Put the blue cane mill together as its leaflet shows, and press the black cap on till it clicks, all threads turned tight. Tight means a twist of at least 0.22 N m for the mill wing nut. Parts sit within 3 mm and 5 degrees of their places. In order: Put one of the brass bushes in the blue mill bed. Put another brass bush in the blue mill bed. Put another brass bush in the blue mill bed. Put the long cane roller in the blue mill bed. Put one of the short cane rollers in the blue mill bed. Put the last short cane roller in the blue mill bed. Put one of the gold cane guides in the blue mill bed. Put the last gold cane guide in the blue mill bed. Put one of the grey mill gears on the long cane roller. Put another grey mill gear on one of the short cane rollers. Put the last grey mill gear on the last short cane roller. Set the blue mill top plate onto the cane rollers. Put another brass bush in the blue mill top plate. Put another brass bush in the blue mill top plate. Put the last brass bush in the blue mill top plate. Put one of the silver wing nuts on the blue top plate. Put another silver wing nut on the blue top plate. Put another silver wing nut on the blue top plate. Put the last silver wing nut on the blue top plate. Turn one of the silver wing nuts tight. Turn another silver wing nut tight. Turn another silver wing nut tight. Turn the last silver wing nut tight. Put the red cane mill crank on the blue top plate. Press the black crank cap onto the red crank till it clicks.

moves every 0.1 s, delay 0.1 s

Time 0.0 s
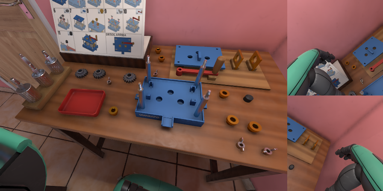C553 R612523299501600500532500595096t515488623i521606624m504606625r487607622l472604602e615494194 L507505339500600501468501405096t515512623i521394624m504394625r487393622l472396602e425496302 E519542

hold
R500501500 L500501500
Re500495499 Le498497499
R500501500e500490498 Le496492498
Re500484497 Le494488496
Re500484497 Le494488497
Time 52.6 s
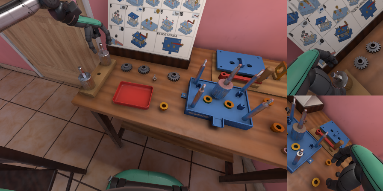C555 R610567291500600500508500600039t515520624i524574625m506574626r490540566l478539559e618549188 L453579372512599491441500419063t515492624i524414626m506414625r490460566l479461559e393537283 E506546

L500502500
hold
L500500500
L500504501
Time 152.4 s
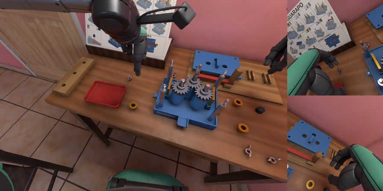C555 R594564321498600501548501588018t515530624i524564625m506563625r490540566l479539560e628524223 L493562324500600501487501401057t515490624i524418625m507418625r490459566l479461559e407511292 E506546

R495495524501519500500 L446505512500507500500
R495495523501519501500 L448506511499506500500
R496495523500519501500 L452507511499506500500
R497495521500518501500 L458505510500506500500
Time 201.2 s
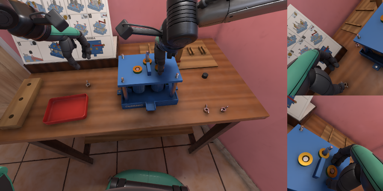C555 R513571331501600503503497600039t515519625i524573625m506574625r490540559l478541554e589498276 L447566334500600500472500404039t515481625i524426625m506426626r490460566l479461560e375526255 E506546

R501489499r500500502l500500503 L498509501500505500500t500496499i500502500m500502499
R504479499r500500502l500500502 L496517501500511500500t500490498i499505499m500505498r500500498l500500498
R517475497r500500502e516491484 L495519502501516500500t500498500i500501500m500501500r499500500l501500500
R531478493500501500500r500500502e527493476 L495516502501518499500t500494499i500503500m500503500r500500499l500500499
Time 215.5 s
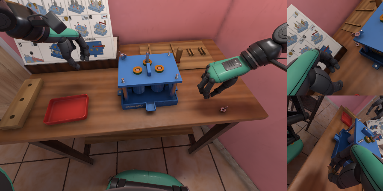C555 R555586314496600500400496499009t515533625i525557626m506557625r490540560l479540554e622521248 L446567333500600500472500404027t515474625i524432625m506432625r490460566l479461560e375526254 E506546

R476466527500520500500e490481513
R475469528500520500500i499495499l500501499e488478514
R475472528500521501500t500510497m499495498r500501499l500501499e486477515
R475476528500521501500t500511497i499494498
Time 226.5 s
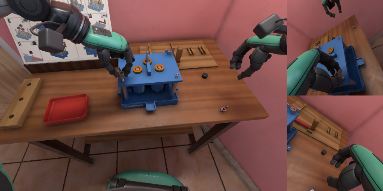C555 R572567319500600500508500600028t515525624i524568625m507568625r490540566l478539559e626519230 L482564316504600502406505465010t515465624i524441625m506441625r490457556l478458551e383520269 E506546

hold
L498503500
L498507501
L498509501
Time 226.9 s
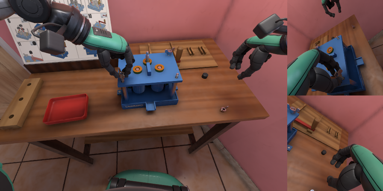C555 R572567319500600500508500600028t515525624i524568625m507568625r490540566l478539559e626519230 L482565316504600501406505465010t515465624i524441625m506441625r490457556l478458551e383520269 E506546

L499509501
L500508500
L500509500
hold
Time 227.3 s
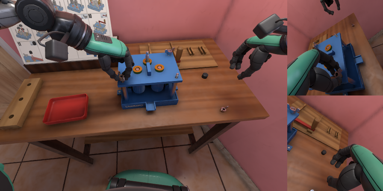C555 R572567319500600500508500600028t515525624i524568625m507568625r490540566l478539559e626519229 L481568316504600501406505465009t516465624i524441625m506441625r490457556l478458551e382521269 E506546

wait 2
Lt500495499i499504499m500503499
Lt501500500i500501500m500501500
Lt500501500i500499500m500499500
Lt500501500i500498500m500498500
Lt499502500i500498500m500498500
Lt500503500i500497500m500497500
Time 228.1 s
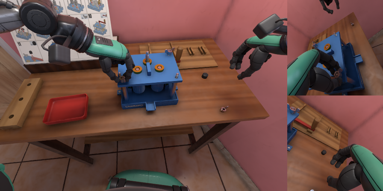C555 R572567319500600500508500600028t515525624i524568625m507568625r490540566l478539559e626519229 L481570316504600501406504465013t516466625i525439626m506439625r490457556l478458551e382522269 E506546

Lt499507500i500493500m500493500r500502504l500501503
Li499495500r500501504
Lm500497500r500502507l501502506
Lt500502500l500501503
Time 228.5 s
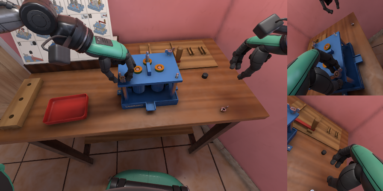C555 R572567319500600500508500600028t515525624i524568625m507568625r490540566l478539559e626519229 L481570316504600501406504465023t515471625i525433626m506434625r490458558l478459552e382522269 E506546

Lr500500503l500500503
Lr500500502l500500502
R500505499500497500500i499501500m500501500 L500495500r500500502
R501515497501492500500 L499485500
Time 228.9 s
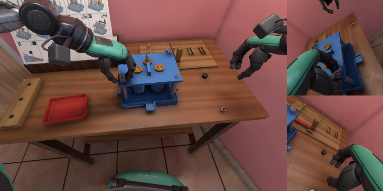C555 R572567319500600500507500600028t515525624i524568625m507568625r490540566l478539559e626519229 L481570316504600501406504465027t515474625i524432626m506432625r490459564l478460558e382522269 E506546

R503522494501488500500 L495479502500495500500r500500502l501500501
R504523492501484500500 L488480506500488500500
R504521490501482500500 L481486508500483501500
R504518490502482500500 L477492510500482501500l500501501
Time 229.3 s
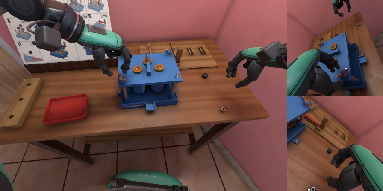C555 R573575317500600501492499600029t515525624i523569625m507569625r490540566l478539559e627524225 L479563317504600502409504458027t515474625i524432626m506432625r490459566l479460559e381521267 E506546

R504517490502482500500 L475498511499481501500
R504518489501481501500 L473501512499481501500
R505518489501481501500 L473502513499481501500
R505519490501481501500 L473504513499482501500
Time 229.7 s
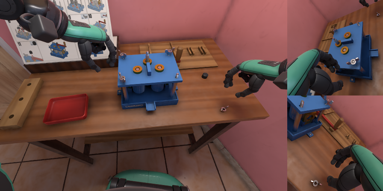C555 R574583313499600502466498594029t515525624i523569625m507569625r490540566l478539559e628530217 L469562322503600502423503436027t515474625i524432626m506432625r490459566l478461560e378522261 E506546

R504520491501481500500 L473505513500482502500
R504522491501482500500 L472506513500481502500
R503523493501485501500 L473506512499481501500
R502524495501489501500 L474507511499481501500
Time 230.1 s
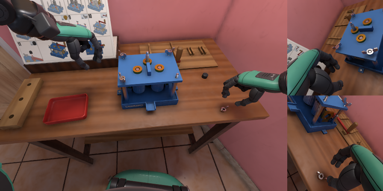C555 R576592309498600503441496580029t515525624i523569625m507569625r490540566l478539559e628533213 L456564328501600501446502416027t515474625i524432626m506432625r490459566l478461560e376525256 E506546

R501519498 L477507511499482501500
R501510499500498500500 L479507510499482501500
L484505507500486501500
R500499500 L492502503
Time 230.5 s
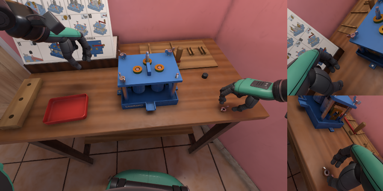C555 R577599308497600503435495576029t515525624i523569625m507569625r490540566l478539559e628533214 L447567332501600500469500405027t515474625i524432626m506432625r490459566l478461560e375526254 E506546

hold
L501499500500500500500
hold
hold
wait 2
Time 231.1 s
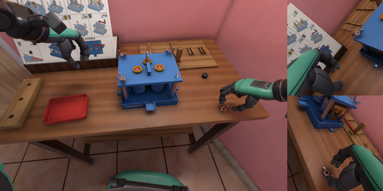C555 R577599308497600503435495576029t515525624i523569625m507569625r490540566l478539559e628533214 L446567333500600500472500404027t515474625i524432626m506432625r490459566l478461560e375526253 E506546

R499499499
hold
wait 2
R500508499
R500517499500499500500
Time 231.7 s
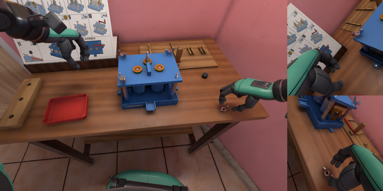C555 R576598308497600504435495576029t515525624i523569625m507569625r490540566l478539559e628533214 L446567333500600500472500404027t515474625i524432626m506432625r490459566l478461560e375526253 E506546

R499519499
R499516499t500501500i500499500m500498500
R500510499t500503500i500496500m500496500
R500505500m500496500
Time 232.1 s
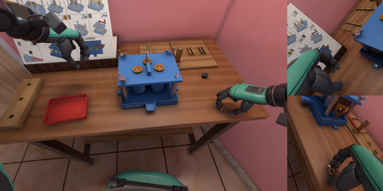C555 R576605307497600503434495575028t515526624i523569625m507569625r490540566l478539559e628532216 L446567333500600500472500404027t515474625i524432626m506432625r490459566l478461560e375526253 E506546

R500502500t500503500i500496500m500496500
Rt500503500i500496500m500496500
Ri500496500m500496500
Rt500503500i500496500m500496500
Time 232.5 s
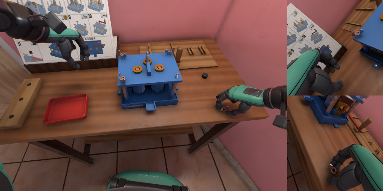C555 R576607307497600503434495575019t515529624i523564625m507563625r490540566l478539559e628532216 L446567333500600500472500404027t515474625i524432626m506432625r490459566l478461560e375526253 E506546

Rt500503500i500496500m500495500
Ri500496500m500495500
Rt500501500i500496500m500495500
Rt500499500i500495500m500501500
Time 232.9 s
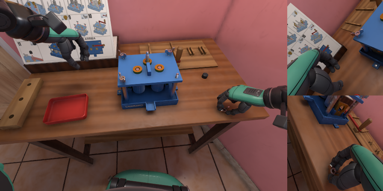C555 R576607307497600503434495575013t515531624i523559625m507558625r490540566l478539559e628532216 L446567333500600500472500404027t515474625i524432626m506432625r490459566l478461560e375526253 E506546

R500498500t500503500i500499500m499498499
R500490500t500508498i499499499m499497498r500500498l501500499
R498479500500501500500t500510497m500496498r500500497l501500497
R493467501500503500500t500508498i499497499
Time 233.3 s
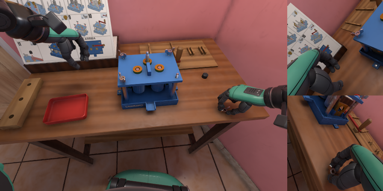C555 R576605307497600503434495575011t515531624i524558626m506557625r490540565l479539559e628532216 L446567333500600500472500404027t515474625i524432626m506432625r490459566l478461560e375526253 E506546

R486459503500506500500t500508498i500495498m500495498r500500497l501500497
R478455505500509500500r500500497
R471455507499511500500t500509498m499494498l500500498
R465457509499512500500t501511497i499495499r500500497l500500498
